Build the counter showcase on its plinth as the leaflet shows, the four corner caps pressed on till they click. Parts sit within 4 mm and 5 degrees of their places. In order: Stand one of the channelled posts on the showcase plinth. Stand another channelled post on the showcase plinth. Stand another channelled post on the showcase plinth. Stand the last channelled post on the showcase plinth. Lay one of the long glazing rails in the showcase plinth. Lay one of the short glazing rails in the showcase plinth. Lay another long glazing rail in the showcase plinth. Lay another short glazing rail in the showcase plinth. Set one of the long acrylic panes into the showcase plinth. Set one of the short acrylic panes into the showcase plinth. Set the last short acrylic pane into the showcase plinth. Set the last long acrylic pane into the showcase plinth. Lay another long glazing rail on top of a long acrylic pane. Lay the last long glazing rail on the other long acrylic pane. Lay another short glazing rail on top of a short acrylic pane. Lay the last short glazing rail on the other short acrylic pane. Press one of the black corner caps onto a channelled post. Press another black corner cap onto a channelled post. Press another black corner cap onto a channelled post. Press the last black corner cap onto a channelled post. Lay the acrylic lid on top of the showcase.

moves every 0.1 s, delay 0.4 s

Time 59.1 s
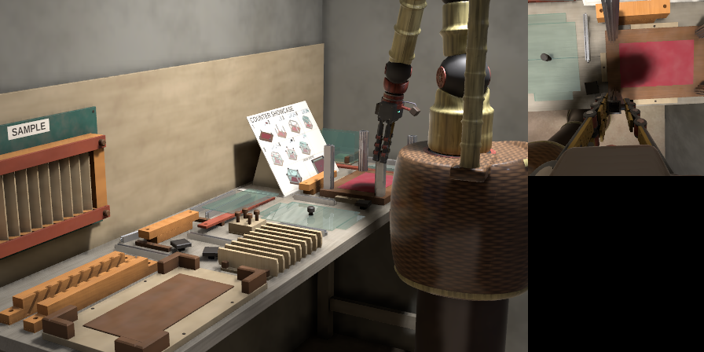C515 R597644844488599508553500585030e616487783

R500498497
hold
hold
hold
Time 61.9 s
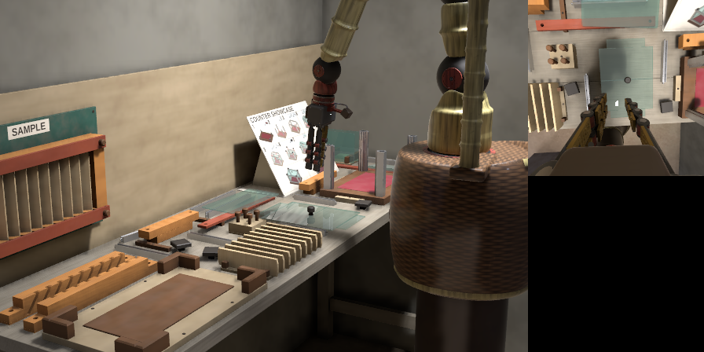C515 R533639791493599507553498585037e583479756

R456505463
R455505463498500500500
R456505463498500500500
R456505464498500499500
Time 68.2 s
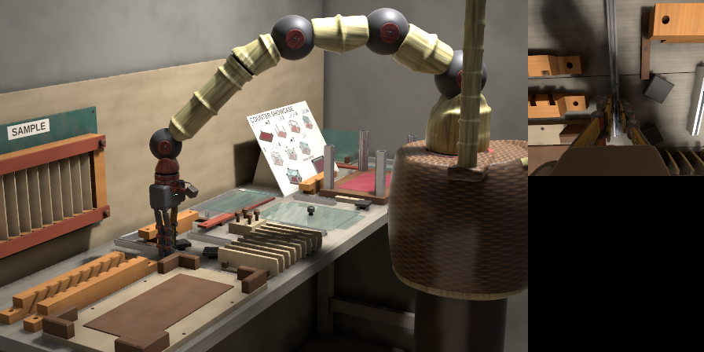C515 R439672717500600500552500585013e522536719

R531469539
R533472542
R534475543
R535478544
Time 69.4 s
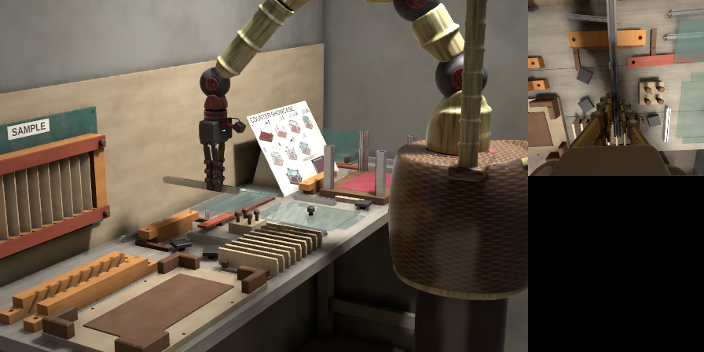C515 R473641761500600500557500582013e548497742

R536488547501516500500
R536488547501517500500
R536489547501517499500
R536490547501517499500
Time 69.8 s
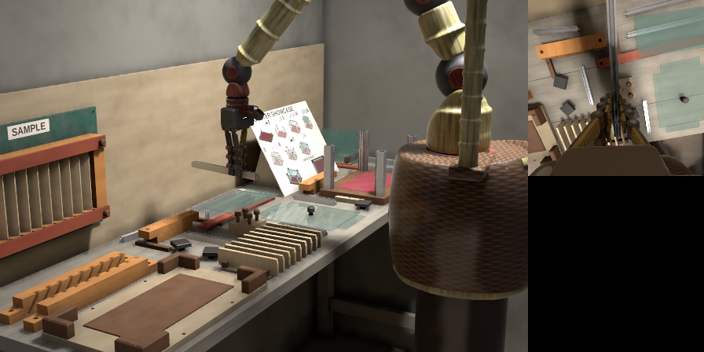C515 R486636778500600499569500572013e557491751

R536491548501517499500
R536492548501518500500
R535492547502518500500
R535493547502518500500
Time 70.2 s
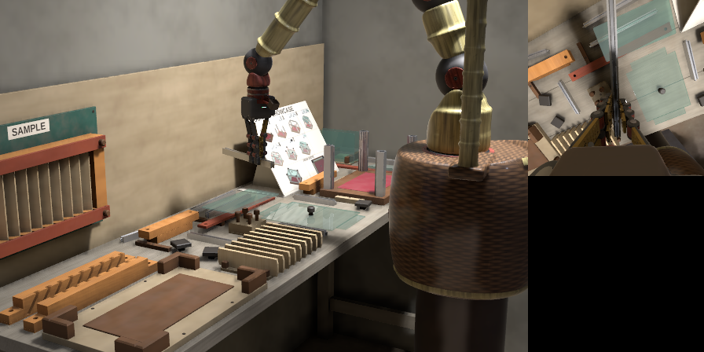C515 R500632797500600500584500554013e566488760

R536493547501518499500
R536494547501518499500
R535495547502518500500
R535496547502518500500
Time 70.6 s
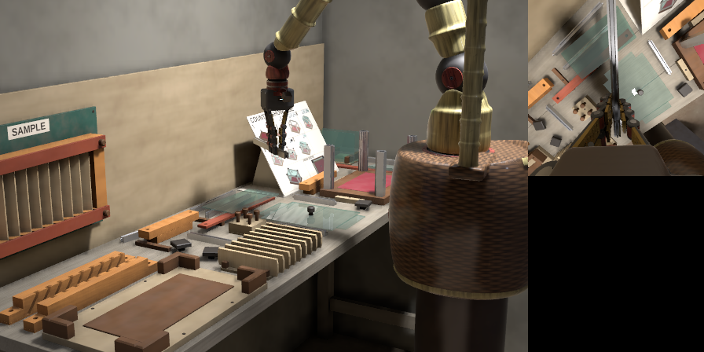C515 R515630816500600501595500531013e574486768

R535496547501517500500
R535497546501517499500
R535498546502517499500
R535499546502517500500
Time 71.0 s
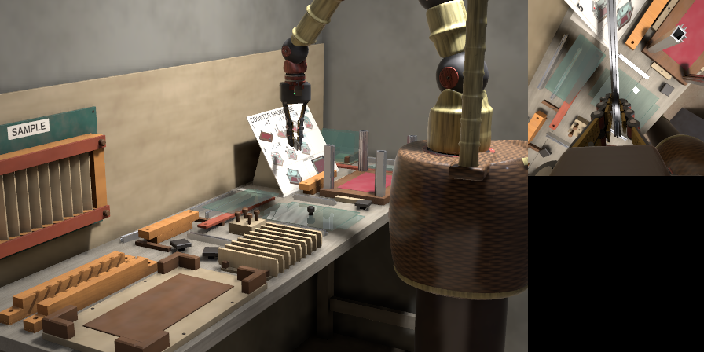C515 R531628838500600501600499502013e581487777

R535499546502516500500
R535501546501515500500
R534503546501514500500
R533504544502514500500
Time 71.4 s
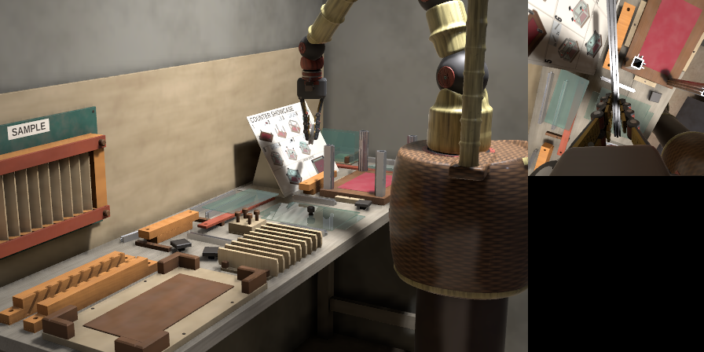C515 R544628855501600501598499481013e587490787

R530505539502512500500
R525507532502510500500
R517506522501507500500
R510504513501504499500
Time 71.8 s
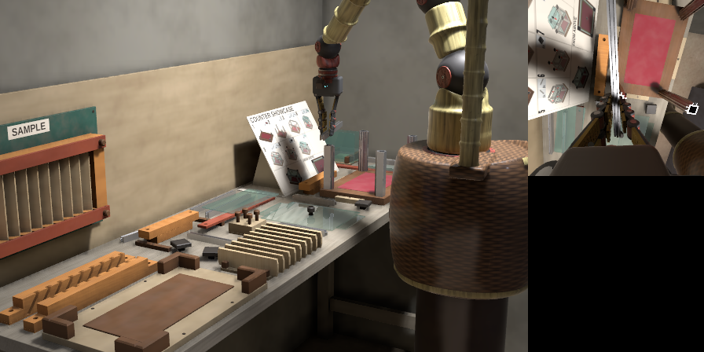C515 R560630877501600502591500458013e593497798

R505501505
hold
hold
hold
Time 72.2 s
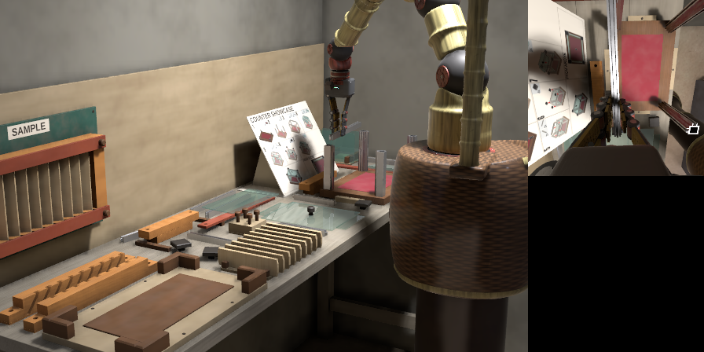C515 R567633887501600502586500449013e596502804

hold
hold
R500498498
R499498497
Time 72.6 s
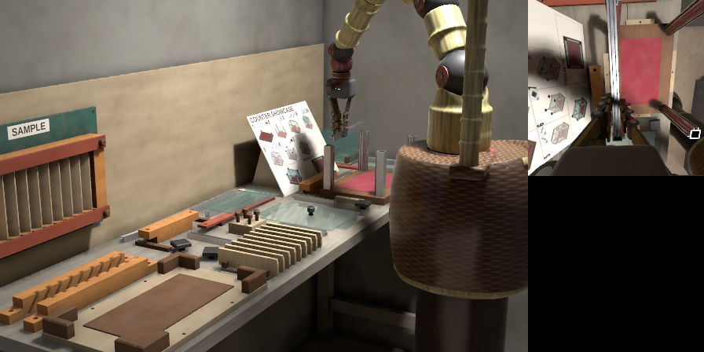C515 R568633888502600503585500448013e596502804

hold
hold
hold
hold
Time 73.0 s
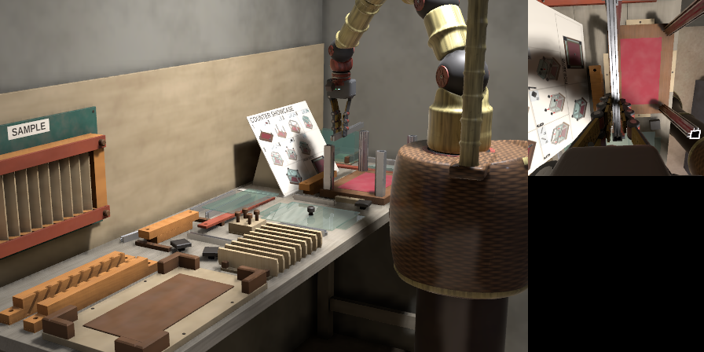C515 R568633888502600503585500448013e596502804

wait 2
R501501498501501501500
R501503497
R501506497
R500505498501500500500
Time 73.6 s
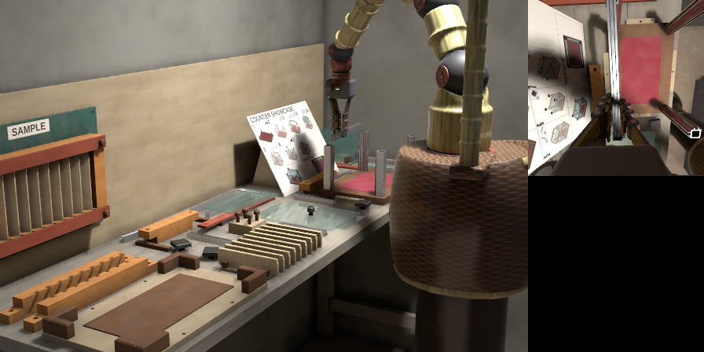C515 R568633888502600503585500448013e596502804

R499504498
R499500497
R500500497500500501500
R501501498499500501500
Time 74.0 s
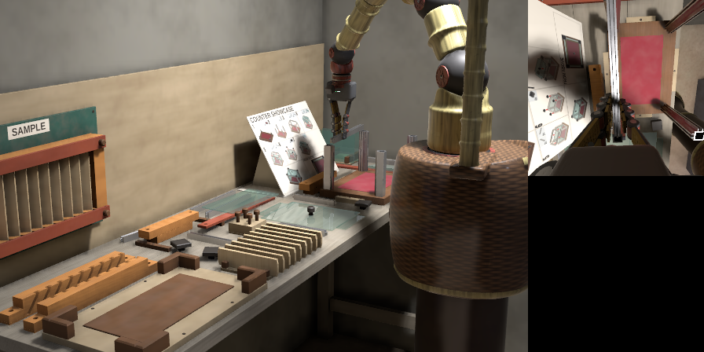C515 R568636887501600503585501447013e596503805

R501504499498500501500
R501505500498500501500
R501512499
R501520498
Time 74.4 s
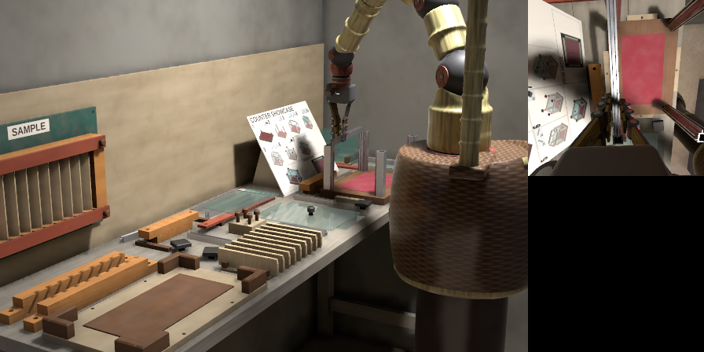C515 R568637887500600503585501447013e596504805

R501529498
R500535499
R500539499
R500539499
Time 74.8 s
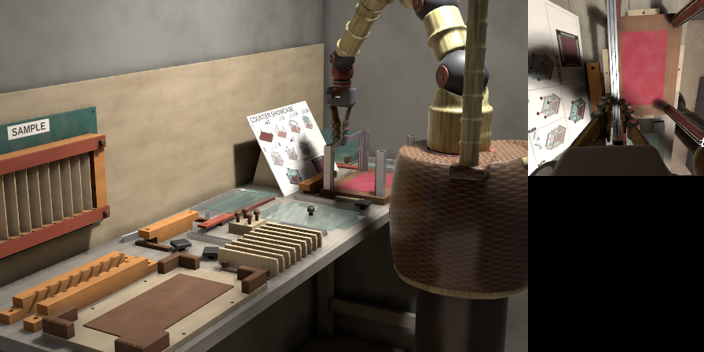C515 R568645887500600501585501447013e596508808

R501537498
R501532498
R501524499
R501516499
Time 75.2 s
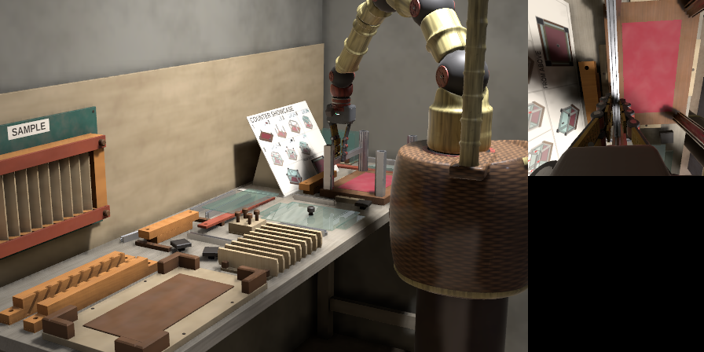C515 R568659887500600500585500447013e594518813

R500511499
R501509499
R501505499
hold
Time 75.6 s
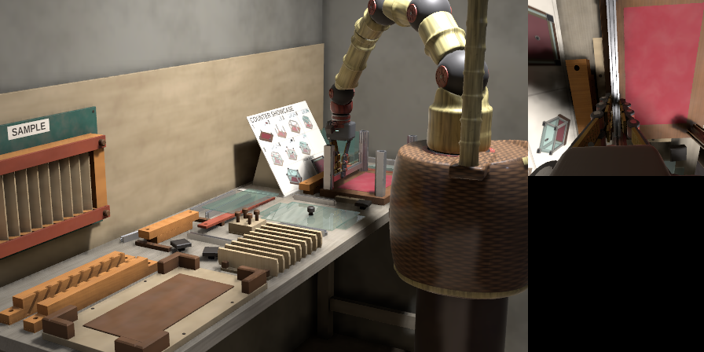C515 R568671887500600501585501447013e593526816

hold
R501499499500500500515
hold
hold
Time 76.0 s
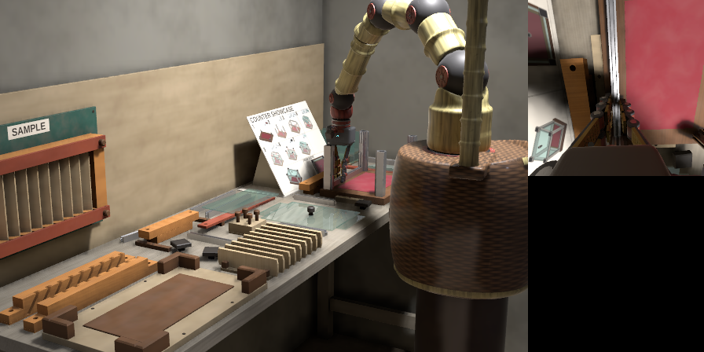C515 R568674887499600501585501447013e593528817

hold
R500497498
hold
hold
hold
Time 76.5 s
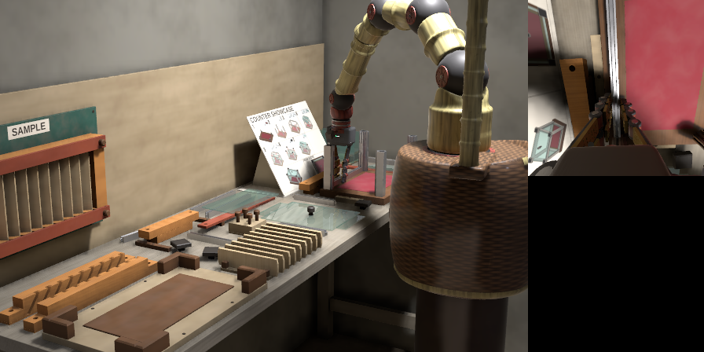C515 R568674887499600501585501447024e593528817

hold
R501493498
R501485498
R500471499
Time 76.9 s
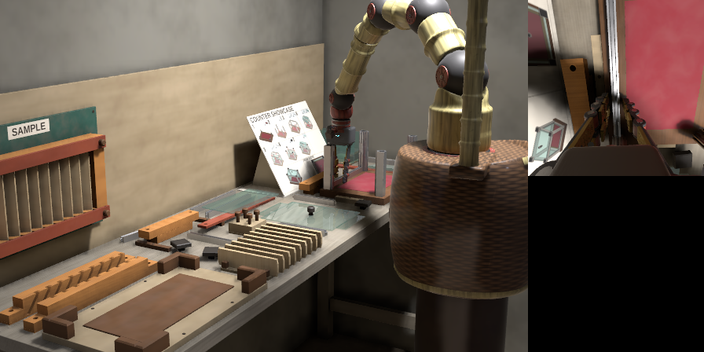C515 R568674887499600501585501447028e593528817

R500461499
R500452499
R501448498
R501446499
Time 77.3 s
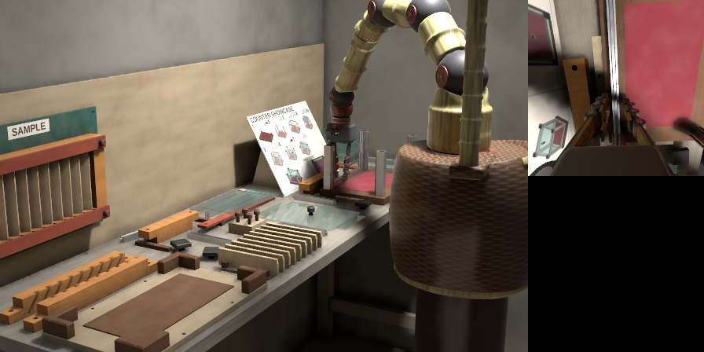C515 R568667887499600501585501447028e593524815

R501446499
R500449498
R499454497
R496465493
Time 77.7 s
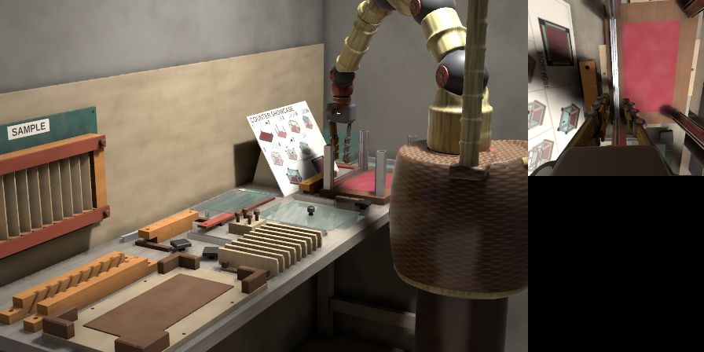C515 R568649887499600501585501447028e595511809

R491476487
R484490477
R477498469500498500500
R471504460500495500500
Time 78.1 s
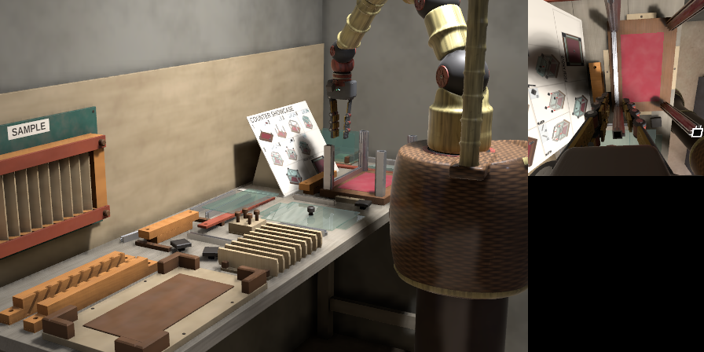C515 R567630886499600501585501447028e597500803

R467505457500492500500
R466507454499488500500
R466507454499486500500
R466508454500484501500
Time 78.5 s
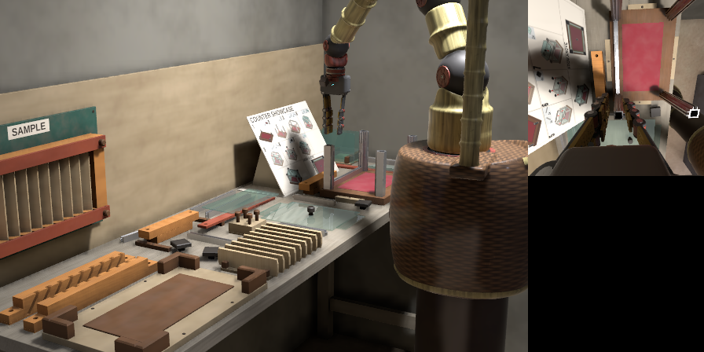C515 R558629875499600501587501450028e593496796

R466508453500483501500
R466508453500482500500
R466509453499482500500
R465509454499482500500
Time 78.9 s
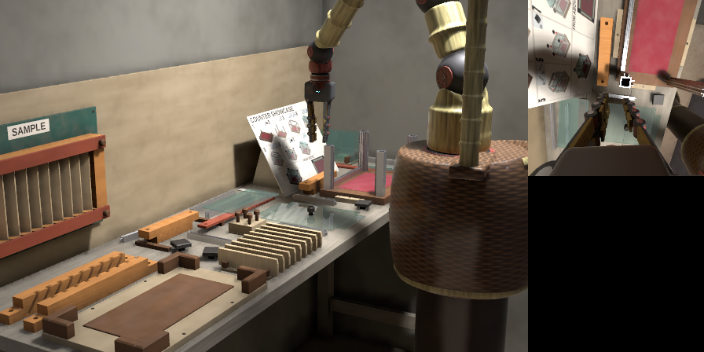C515 R543633857500600501595501467028e585493788

R466509454499481500500
R466509454500481501500
R466510454500481501500
R467509453500480501500
